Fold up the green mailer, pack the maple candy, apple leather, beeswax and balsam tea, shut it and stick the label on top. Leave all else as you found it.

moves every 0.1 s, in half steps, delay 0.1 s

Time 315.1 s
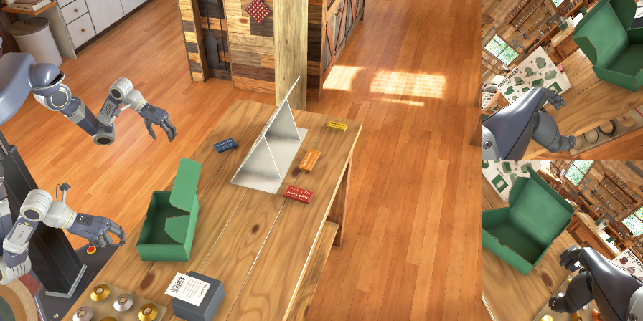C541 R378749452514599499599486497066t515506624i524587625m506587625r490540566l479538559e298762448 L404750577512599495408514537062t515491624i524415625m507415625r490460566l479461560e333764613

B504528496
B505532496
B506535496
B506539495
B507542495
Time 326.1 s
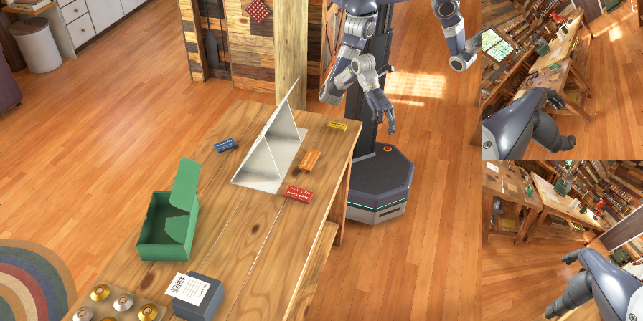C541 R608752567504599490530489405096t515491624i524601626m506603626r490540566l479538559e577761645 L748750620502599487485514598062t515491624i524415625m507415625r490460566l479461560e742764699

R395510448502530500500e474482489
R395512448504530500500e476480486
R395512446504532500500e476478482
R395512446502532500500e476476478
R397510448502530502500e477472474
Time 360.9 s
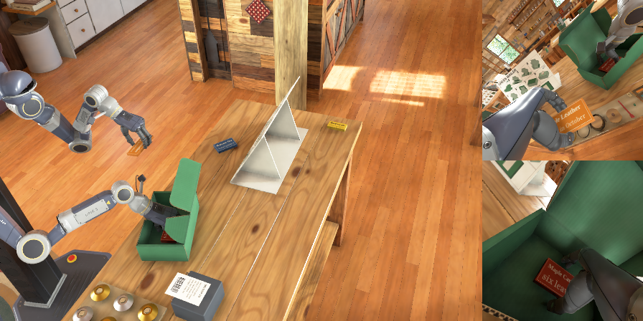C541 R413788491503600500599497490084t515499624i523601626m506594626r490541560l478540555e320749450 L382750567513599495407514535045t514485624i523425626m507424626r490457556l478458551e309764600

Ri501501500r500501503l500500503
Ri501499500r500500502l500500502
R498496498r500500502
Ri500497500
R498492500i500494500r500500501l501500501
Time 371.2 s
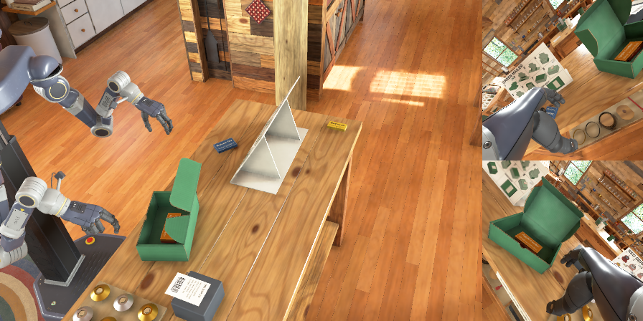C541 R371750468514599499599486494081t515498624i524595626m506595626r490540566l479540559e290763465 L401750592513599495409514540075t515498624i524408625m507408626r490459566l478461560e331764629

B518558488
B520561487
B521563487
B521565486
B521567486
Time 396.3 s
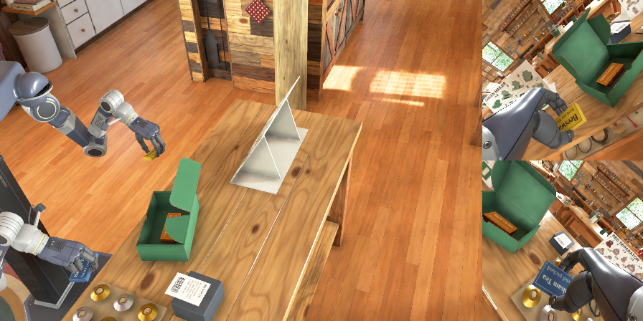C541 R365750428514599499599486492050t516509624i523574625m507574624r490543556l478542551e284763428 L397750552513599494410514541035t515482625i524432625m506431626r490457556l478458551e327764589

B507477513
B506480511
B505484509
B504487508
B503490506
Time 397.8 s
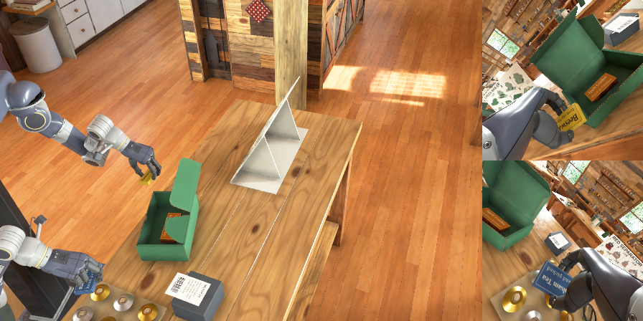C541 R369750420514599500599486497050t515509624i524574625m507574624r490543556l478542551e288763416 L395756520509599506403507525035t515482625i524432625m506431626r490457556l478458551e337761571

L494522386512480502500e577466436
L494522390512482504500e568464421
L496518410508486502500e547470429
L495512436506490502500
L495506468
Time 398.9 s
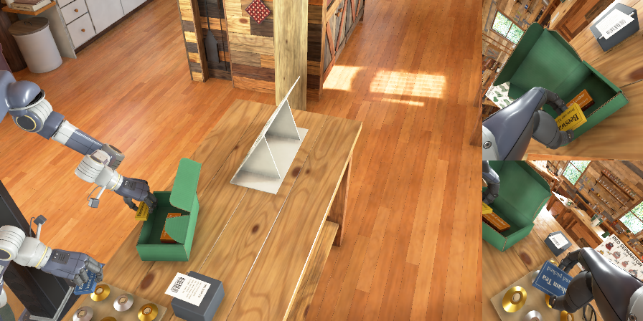C541 R369750420514599500599486497050t515509624i524574625m507574624r490543556l478542551e288763416 L395761493504598517401502510035t515482625i523432626m507431626r490457556l478458551e353753552

L500500502
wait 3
L526500499
L558504495
L578516494
L580534492
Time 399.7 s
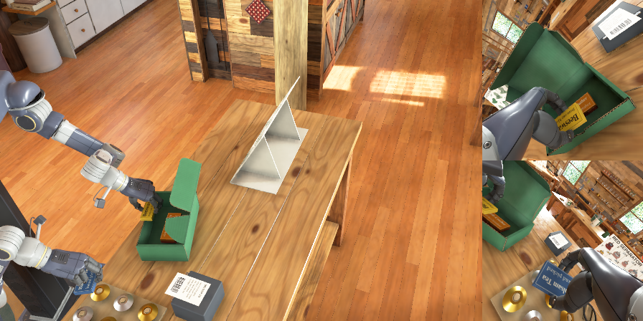C541 R369750420514599500599486497050t515509624i524574625m507574624r490543556l478542551e288763416 L404762492504598517401502510035t515482625i523432626m507431626r490457556l478458551e356750552

Rt501517499m499493499 L554564495
L520586500e478522514
L502572502
L498542502
L498522502
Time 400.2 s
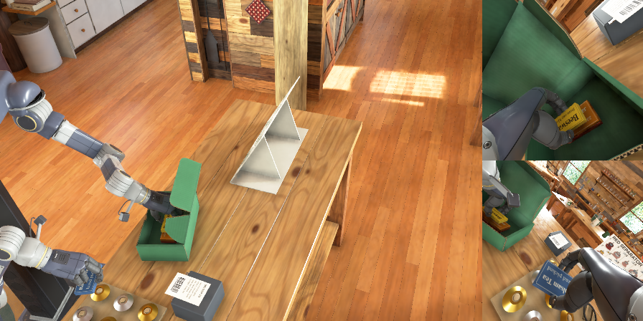C541 R369750420514599500599486497050t515509625i524574625m506575625r490543556l478542551e288763416 L414779492504598517401502510035t515482625i523432626m507431626r490457556l478458551e352754553

L498512502t502484496m499507498
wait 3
Lt502488498i500506498m500505498
Lt501496500i500502500m500502500
Lt500501500i500499500m500499500
L498500500t500502500i499498500m500498500
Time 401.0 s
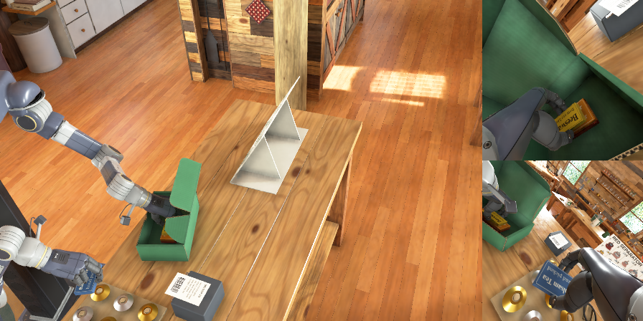C541 R369750420514599500599486497050t515509625i524574625m506575625r490543556l478542551e288763416 L414782492504598517401502510038t515483624i524430626m507430626r490457556l478458551e352754554

Lt500503500i500497500m500497500
Lt500504500i500496500m500496500
Lt500511500i500486500m500486500r500501502l501502502
Li500485500m500485499r500502506l501503503
Lt500505500r500501504l500502505
Lr500501503
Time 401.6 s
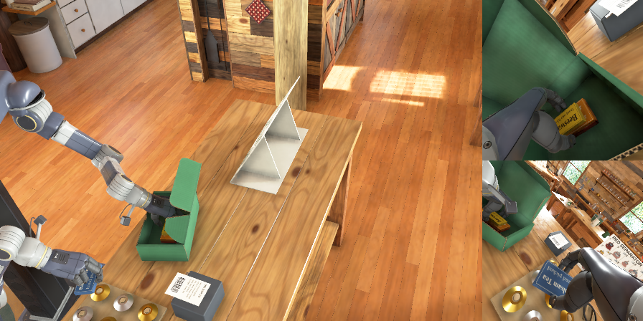C541 R369750420514599500599486497050t515509625i524574625m506575625r490543556l478542551e288763416 L414782491504598517401502510063t515493624i523415626m507415625r490459560l479461554e352754554

Lm500499500r500500502l500500502
Ll501500502
Lr500500502
L498496502r500500502l501500502
L498490502r500500502
L498464502r500500502l500500502
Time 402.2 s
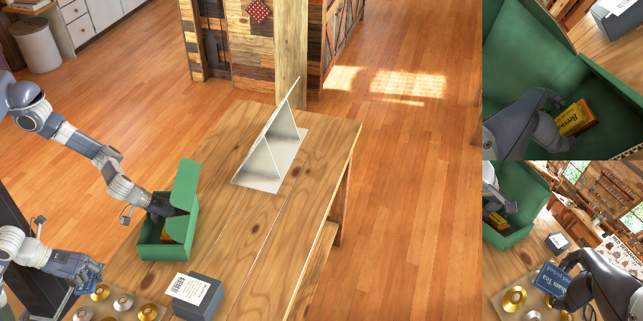C541 R369750420514599500599486497050t515509625i524574625m506575625r490543556l478542551e288763416 L413781491504598517401502510065t515493624i523413626m507413625r490459564l479461558e352754554

R500500506 L492434502
R509502532 L470416505
R521506562500502502500 L442416511r500501501e516486498
R528512589500502504500 L423438532498502500500e494506518
R536514603500502506500 L419464558496506498500e467528541
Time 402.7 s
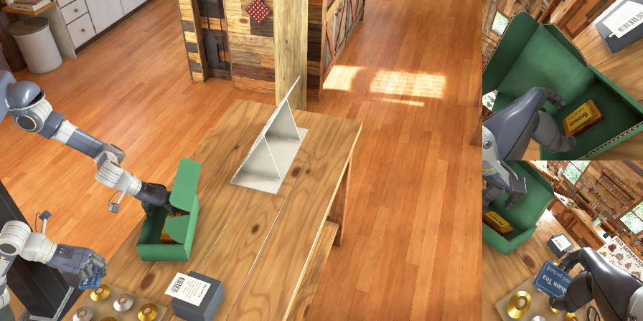C541 R373751429513599500599487496050t515509625i524574625m506575625r490543556l478542551e293763417 L405763493505599517401503511065t515493624i523413626m507413625r490460566l478461560e354752554

R538514611500502506500 L444476591492512498500e447538569
R538514611500502504500 L478474614488518498500
R538516611500502504500 L495474624488520498500
R538516609500504504500 L499474624488520496500
R538514609502504504500e577474528 L501474622488520496500
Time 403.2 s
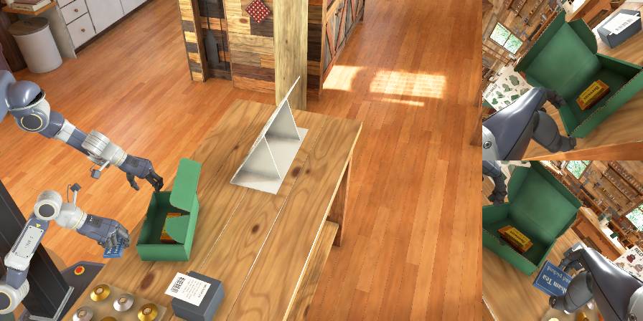C541 R383756459508600499600492494050t515509625i524574625m506575625r490543556l478542551e313758421 L396756520510599506403508525065t515493624i523413626m507413625r490460566l478461560e335762572

R538514607502502504500i498491499m500493498e577470536 L502474618488518496500
R538516607502502504500e571472545 L502478596490514496500
R536516603502502504500e565472553 L501484568492512498500
R528512585 L499492536
R519506558 L498496510
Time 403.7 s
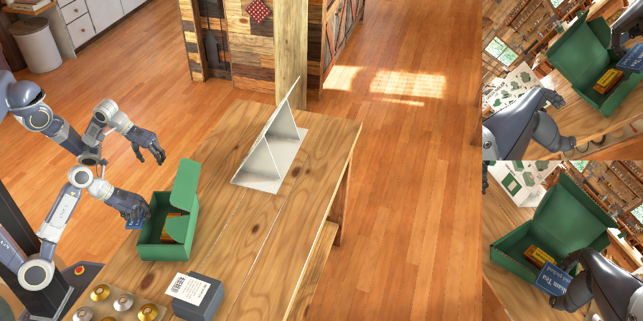C541 R393760488503600499600497491050t515509625i523575626m506575625r490543556l478542551e331750434 L396750545513599494408514537065t515493624i523413626m507413625r490460566l478461560e324764579

R507502528500500500500
R500500506
R498498498502500500500
hold
hold
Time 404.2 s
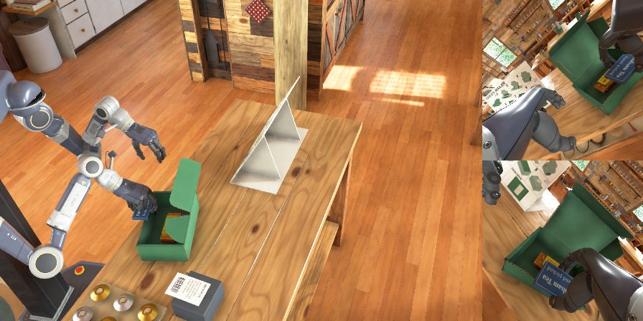C541 R395761494502600500600498490050t515509625i523575626m506575625r490543556l478542551e333749437 L396750545513599495408514537065t515493624i523413626m507413625r490460566l478461560e324764579

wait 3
Rt500516499i500491498
L498500498
hold
hold
R524500496
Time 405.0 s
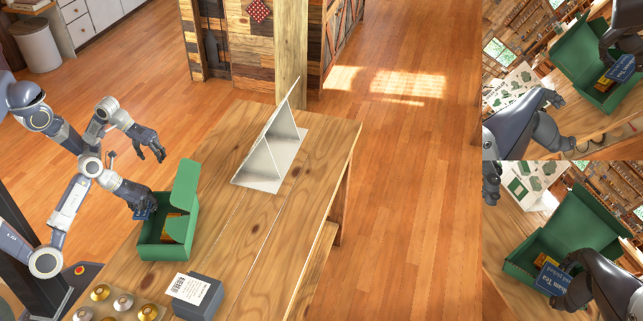C541 R395761494503600500600497491050t514509625i524574625m506574625r490543556l478542551e333749436 L396750545513599495408514537065t515493624i523413626m507413625r490460566l478461560e324764579

R552504493
R572510489
R578520490
R556548493e506494502
R526572495e488512498
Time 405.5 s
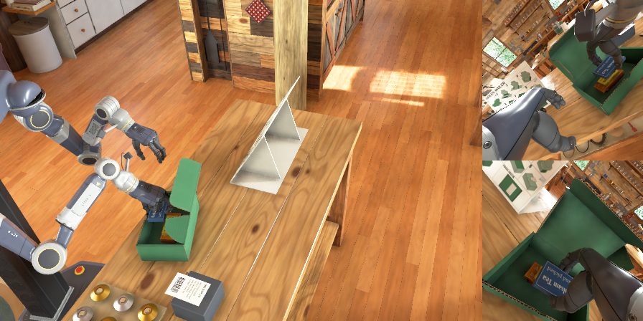C541 R411765492502600500600498491050t514509625i524574625m506574625r490543556l478542551e337745438 L396750545513599495408514537065t515493624i523413626m507413625r490460566l478461560e324764579

R506564496
R500540498
R498522500
R498510500
R496504500
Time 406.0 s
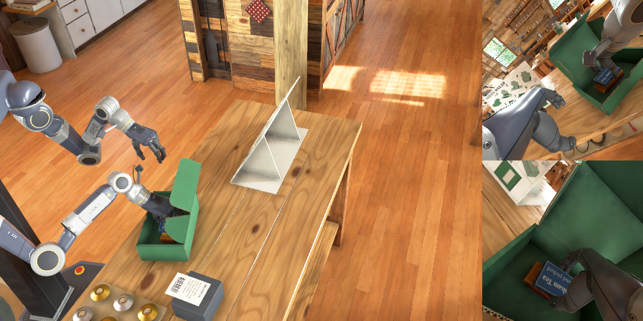C541 R414778492502600500600498491050t514509625i524574625m506574625r490543556l478542551e334748438 L396750545513599495408514537065t515493624i523413626m507413625r490460566l478461560e324764579

hold
hold
R498498498
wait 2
R498498498t502517499i499492498
hold
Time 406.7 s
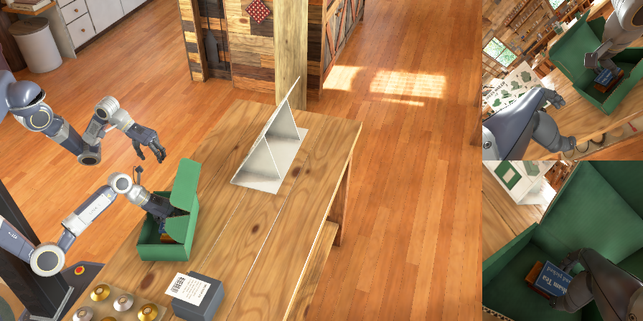C541 R414778492503600500600497491050t515509625i524574625m506574625r490543556l478542551e334749438 L396750545513599495408514537065t515493624i523413626m507413625r490460566l478461560e324764579

R498498498
R498498498
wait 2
Rt500508500i499496499m500496499 L504468482500498500500t500495500i500504500m500505500
Rt499500500i500499500m500499500 L513436464502494502500
R498496498t500499500i500502500m500502500 L521412450502492504500i500504500m500505500
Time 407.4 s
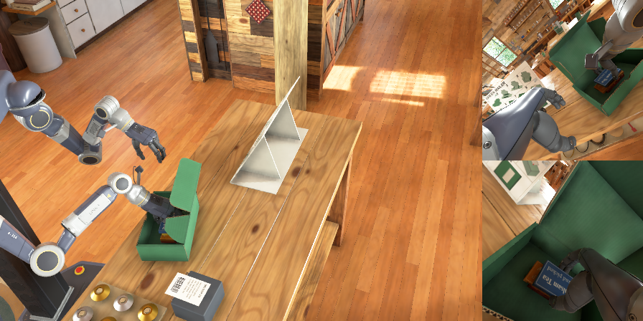C541 R413778492503600500600497491051t515508625i523574625m506574625r490543556l478542551e334749438 L397745543513599495408514536061t515491624i523415626m507415625r490460566l478461560e334759582

Rt500498500i500503500m500503500 L525398443500492504500i500500499m500501500e636400513
Rt500497500i500504500m500504500 L525390439500490504500t501494500i500502500m500503500r500499499l500500499e630370515
R496492500t500493500i500511500m500511500r500499502l500499501 L525392437502490504500t500498500i500501500m500501500r500499500e610348520
R494464500t500489499i500517500m500517500r500498506l501497503 L527398433502490504500t500501500l501500500e588336510
R488438500t500494500r500499504l500498505 L532410425500488506500r500500501e568340491
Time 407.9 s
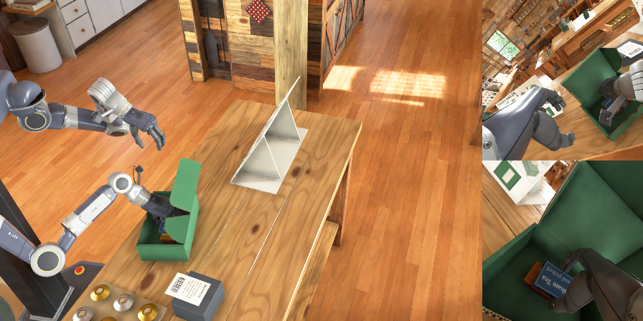C541 R413776492502600500600498491067t515502625i523583625m506583625r490542557l478541552e335748438 L405718527508600498404509528052t515485624i523418625m507419625r490459566l478461559e366722586

R462428503t500499500m500508500r500497504l500499503 L540452409500484506500t500502500e549360473
R432434501r500499505l500500502 L550494397502482506500e537398449
R414454478504502500500l501500502 L560522397502484510500e532448423
R413474452510502500500r500501503e451536461 L570534407502486512500e528480407
R438482427514502500500r500500502l500500502 L583532434502490514500e520486414
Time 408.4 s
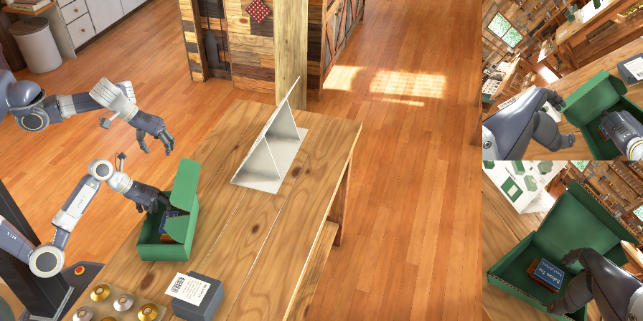C541 R399760489503600502599497490081t515499625i523594625m506595625r490540565l479539557e330750432 L419712502499600500401499513054t515488624i523418625m507419625r490460566l479461560e377698570

R464486409516504502500r500500501l500500502 L595524460502496518500e514484422
R478482398518504502500 L592514480502498516500e505478428
R480482390518504502500l500500502 L576512492502500514500e501476436
R494482390524506500500 L548508497502502508500
R520480396534508501500 L518504500
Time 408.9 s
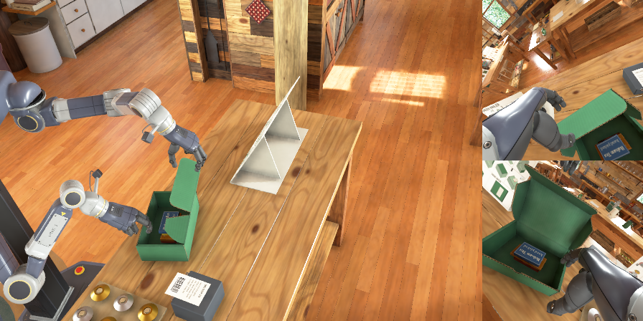C541 R391756463503598519599500486081t515499625i523594625m506595625r490540566l478539559e314758421 L441717494482598502402482509054t515488624i523418625m507419625r490460566l479461560e378692551

R554492427540508501500 L502504504500500498500
R585508472542510499500
R576528506532508499500
R537542525514504500500
R508534524
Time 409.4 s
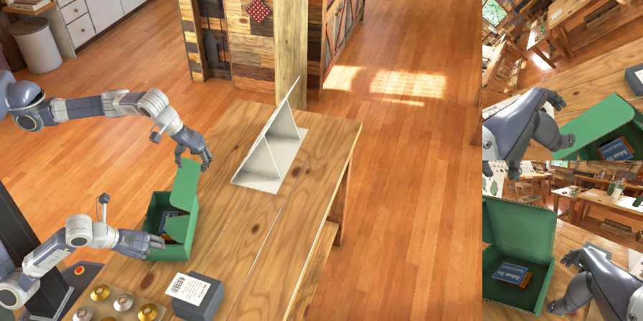C541 R407758453504587550598506480081t515499625i523594625m506595625r490540566l478539560e315757421 L443718494483598502402483509054t515488624i523418625m507419625r490460566l479461560e378692552

R498514514
hold
L498500500
hold
hold
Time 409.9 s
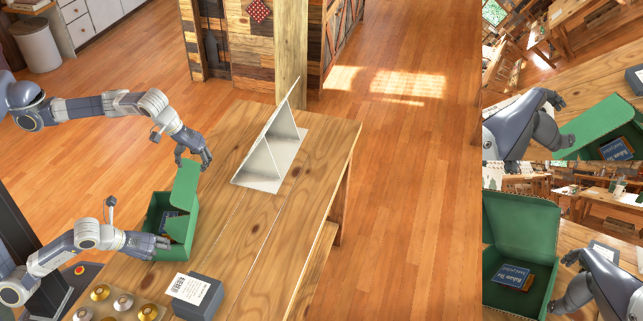C541 R407761455505587550598506480081t515499625i523594625m506595625r490540566l478539560e314758422 L443718494483599502402483509054t515488624i523418625m507419625r490460566l479461560e378692552

R498500502
R496500504 L494498502
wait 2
L498498502
hold
R500502504t500504500i500494500m500495500 L498502502
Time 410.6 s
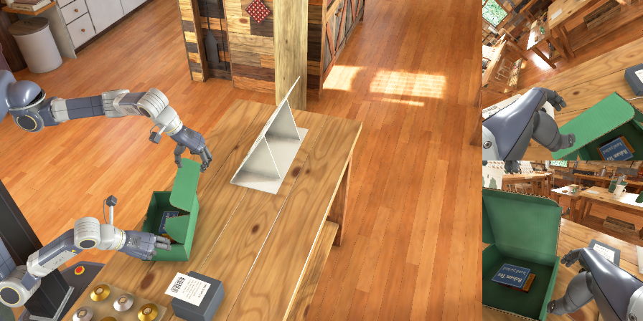C541 R407761456505587549598506480081t515499625i523594625m506595625r490540566l478539560e314758423 L442718494483599502402483509054t515488624i523418625m507419625r490460566l479461560e378692552

R500520514t500509500 L496516502
R502538522t500504500i500494500m500495500 L496528502
R502538522t500504500i500496500m500495500 L498532502
R500530520t500501500i500498500m500499500 L498530502
R500524510t500506500i500497500m500498500r500500499l501500499 L496524502
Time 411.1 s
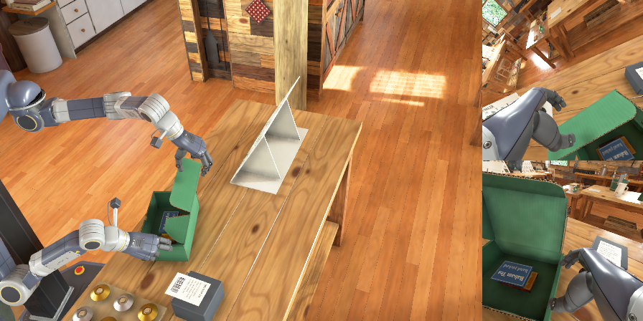C541 R408769460504587550598506480067t515505625i523587625m506588625r490540566l478539560e311761426 L442724494483599502402483509054t515488624i523418625m507419625r490460566l479461560e378697553

R498518502t500502500i500499500m500498500r500501500l501500500 L490520502
R496518502t500505500i500497500m500497500l500500499 L466520503
Rt499511500i499494501m500495500r500501498l500500498 L442524507
Rt499515499i499492500m500493499r500500497 L430524509e495530542
Rt499514499i498493500m500495499l501500497 L428524509e493528540
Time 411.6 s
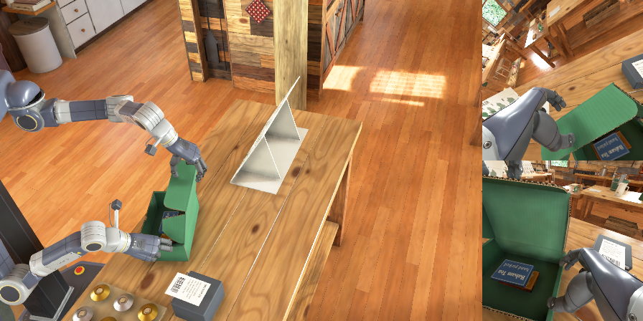C541 R408770460505586550598505480063t517507624i525585625m506583625r490541564l479539558e311761426 L433730495484599502402483509054t515488624i523418625m507419625r490460566l479461560e378704561

Rt498510500i499495500m500499500r500500497 L426536508e491534536
Rt497505500i499497500m500502500r500500497l501501498 L424546508500500496500
R498516504t497503500i499498500m500503500l500500498 L428550511498500476500
Rt497501500i499499500m500503500r500501498l500501498 L432550511497500456500i500501500
Rt497500500r499501499l500501500 L438552509495500448500t500498500m499500500
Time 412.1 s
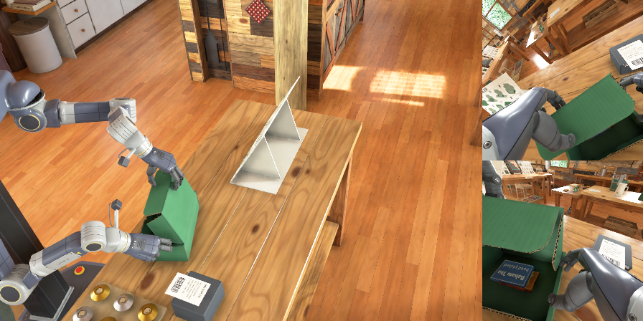C541 R408770460506586550598505480057t518511624i525584625m506582625r490541561l479540555e311761426 L414741497497600501400497509056t515489624i523418625m507418625r490460566l479461560e373717573

Ri499500500r499500501l500500501 L446552505493500450500i501501500e471548537
Rt497499500r500500502l500500502 L468534501495500470500m499501500
Rm500501500r500500502l500499502 L490512500498502490500t500498500i500502500
Rr500500502 Lt500497500i500502500
Rl500500502 L502502500502500500500m501502500
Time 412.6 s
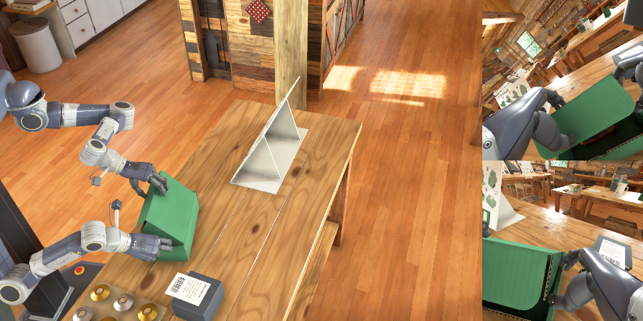C541 R408770460506586550598505480058t518511624i525584625m506584625r490541562l479540556e311761426 L405749498526596497404526509056t515489624i524418625m506418625r490460566l479461560e369724579

Rt497499500r500500502 Li500502500
Ri499501500 L498506500500500498500
L488524502498500482500
L476546504497500466500i500502500
L474552503497500462500
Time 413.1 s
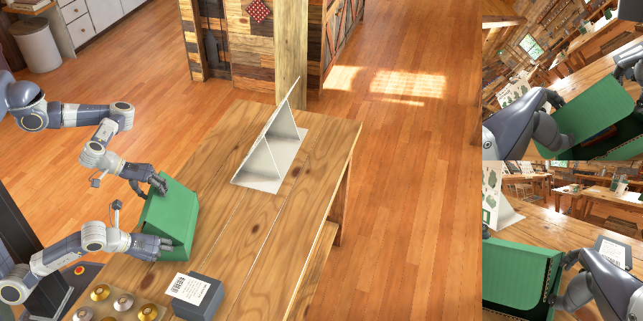C541 R408770460506586550598505480059t518510624i525584625m506584625r490541564l478540558e311761426 L404752498535593497407535509055t515488624i524418625m507418625r490460566l479461560e366728580

L480548502497500464500e486526504
R496516502l501499501 L484542502497500468500
Rr500499501 L488536502498500476500t500497501
R496516500 L492524502502500500500
R496516498 L496512500504500524500t500497500
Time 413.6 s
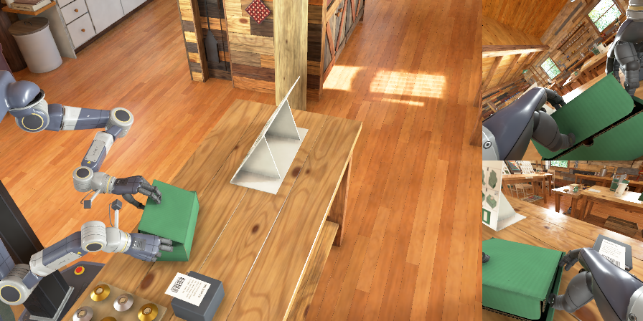C541 R408770460505586550598505480059t518511624i525584625m506584625r490540565l479539559e311761426 L400762498559580495420559508054t515488625i524419625m507419625r490460566l479461560e363733580

L500506500503500536500e502494504
R496516498 L500506500505500538500t500501499
L496510500505500542500t500502500i499501500
L494516502505500548500t500502500e504494496
L496518500505500546500m499501500
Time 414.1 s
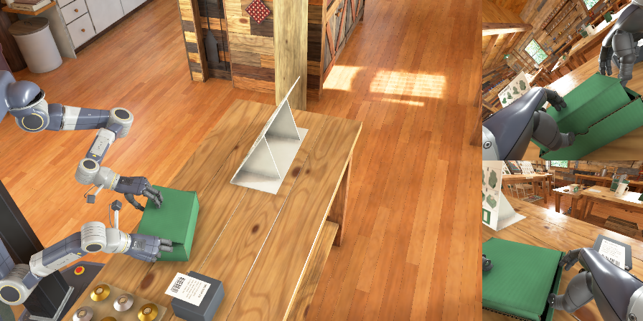C541 R408770460505586550598505480059t519511624i525584625m506584625r490540565l479539559e311761426 L398765498527596498404528509053t515487624i524420625m507418625r490460566l479461560e364732580

L498518500505500538500i500499500
L496522500501500526500m499503500
L496524500502500516500
L494524500i501499500m500504500
Lm500505501
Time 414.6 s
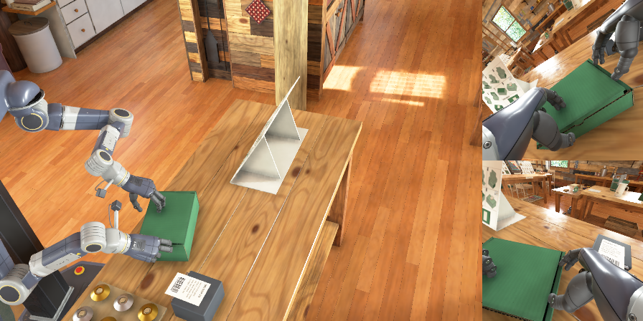C541 R408770460505586550598505480059t518511624i525585625m506584625r490540565l479539559e311761426 L397768498504600499401504509055t515487625i523419625m506416625r490460566l479461560e364732579

Li501500500
Li501500500
hold
hold
Li499500500m500501500
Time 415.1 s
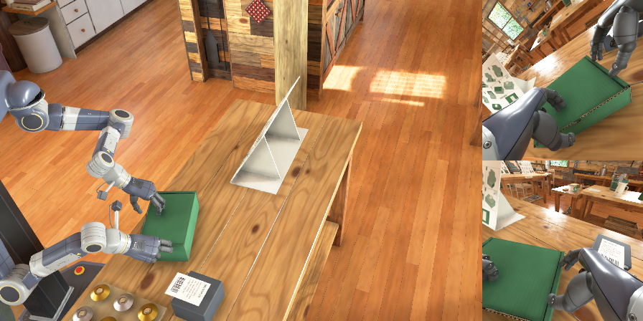C541 R408770459505586550598506480059t519510624i525585625m506584625r490540565l479539559e311761426 L396770498502600500400502509053t515487625i524419625m506420625r490460566l479461560e364733579

hold
R496508502m500501501 L498498502t500496500i500504500m500505500
R494482492t496498501i499501501 L498470502t500488500i500512500m500512500
R492450476t496497500i499502500m500502500e514484476 L500438496i500512500m500512500e520468490
R489414456496500494500t498497500i500502500m500502500r500500501l500500501e521474464 L503418474498504494500t500490500i500507500m500505500e533456473
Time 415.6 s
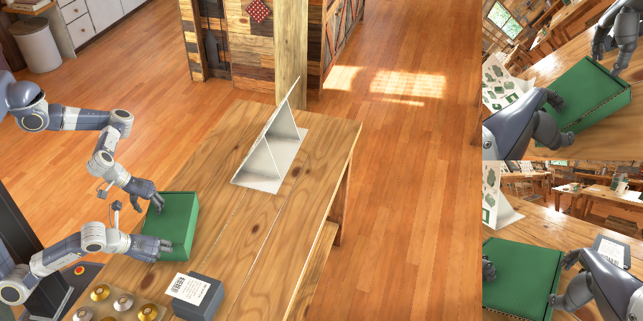C541 R408768458504587550598507480062t516509625i524586625m506585625r490540565l479539559e312760424 L397766499502600500400502509038t515480625i524426625m506428625r490460566l479461560e366730578

R479398442490498490500m500502500e519470460 L505420448496506488500t500496500i500505500m500503500e535458451
R469396437482498484500e511474462 L512446418496508482500t500500499i500501500e531468431
R461400437474498479500t500499500e501478464 L516474394494512476500t500495499i500504500m500505499r500500498l500500499e526478419
R457402439471498475500e497478462 L518488384495514474500t500498500i500501500m500501500r500500499l500499500e518484414
R455402439469498473500 L518492386493512474500t501493499i500503499m500502499r500500498l500500499e510488414
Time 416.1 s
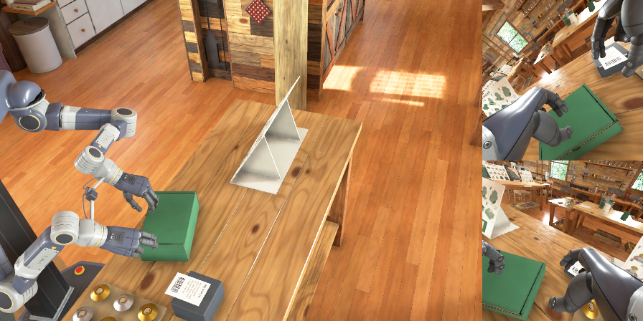C541 R401741441517592536598489481066t515506624i524587625m506587625r490540566l479539560e314753413 L401751478517599496403517517024t515473624i524433625m506435625r490459566l479461559e374721559

R453404439467498473500 L518492386493512472500t500501500i500499500m500498500r500500501l500500501e504488416
R455404441467498473500 L518492386493514472500i500499500e498488418
R455406441469498473500 L518494386493514472500e492490418
R457410443471498473500 L520494390493512474500e488492422
R463426453474498479500 L516494412494510478500e485494436
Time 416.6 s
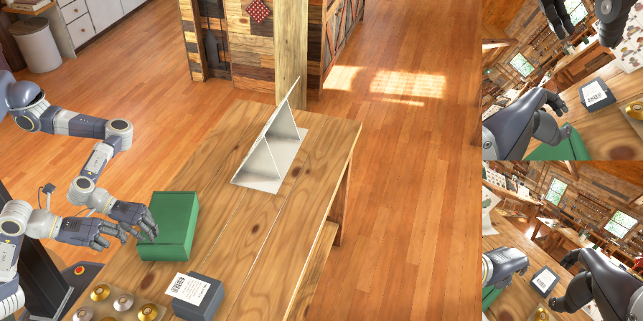C541 R390715423542591508591459491066t515506624i524587625m506587625r490540566l479539560e311746402 L407749446539591488413541527024t515472624i524433625m506433625r490460566l479461560e373718536

R475446467480498486500 L511496438494508484500e487498456
R486470486490498492500 L507498470e492500478
L502500496498502496500e498502496
L500498504e500502502
hold
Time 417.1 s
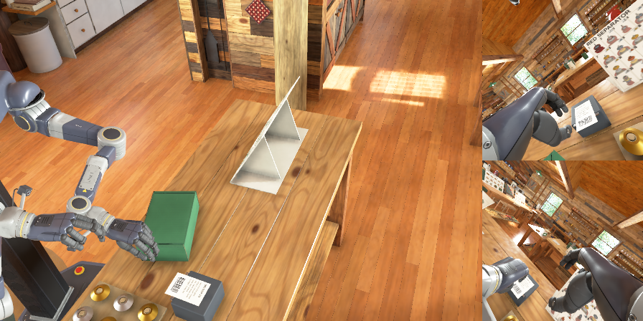C541 R386705416550587498586450497066t515506624i524587625m506587625r490540566l479539560e310743399 L410748434547587484418550529025t515473624i524433625m506433625r490460566l479461560e372717530

L498504502498500498500
L496526504494500488500
L494550504491500474500
L494572504487500464500e480548494
L496586502483500458500e472552485
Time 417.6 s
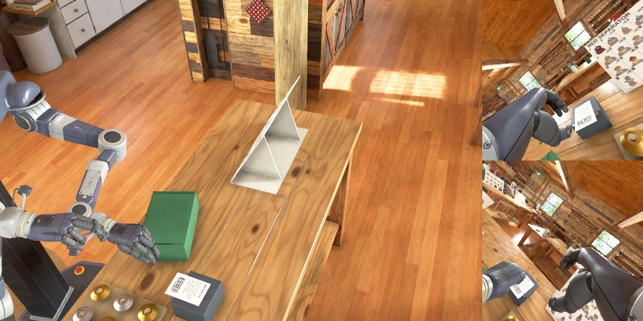C541 R386705416550587499587450497066t515506624i524587625m506587625r490540566l479539560e310743399 L410755434558579479426562527025t515473624i524433625m506433625r490460566l479461560e369724530

L508588496483500456500e461554469
L520582488485500460500e449550449
L534552483491500474500e457526449
L546516479
L544498481498500498500
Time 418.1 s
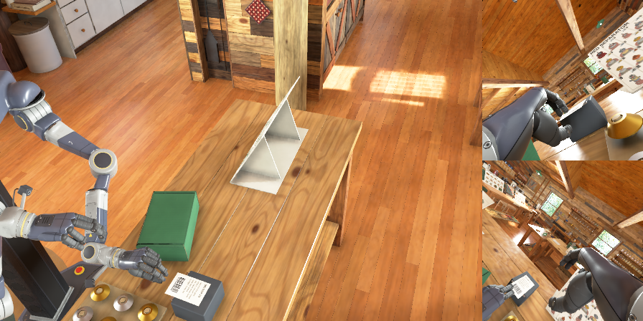C541 R386705416550587499587450497066t515506624i524587625m506587625r490540566l479539560e310743399 L417774430580553472450585518025t515473624i524433625m506433625r490460566l479461560e359733519

L534496485
L522496490
L514496496
hold
hold
